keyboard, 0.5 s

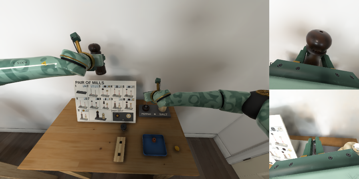R 90 414 449, -21 57 79, 97 -1 26, 11. L -192 179 472, 1 27 96, 100 0 0, 45. Base. Camera 603, 0 65 76, 100 0 0

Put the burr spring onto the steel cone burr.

R> f86 x2 L> x16
